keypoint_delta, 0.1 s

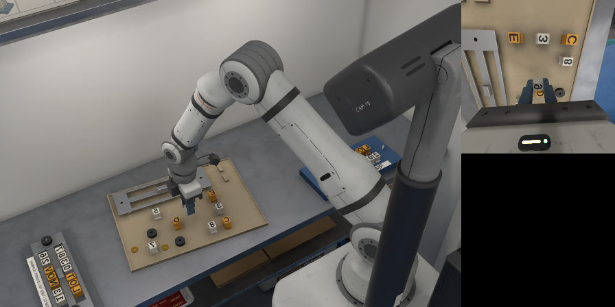R -161 1096 964, 0 100 0, 48 0 -87, 20. Base. Camera 1159, -3 68 73, 100 4 0

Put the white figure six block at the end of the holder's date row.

R530466510514501484486500516 B500500500
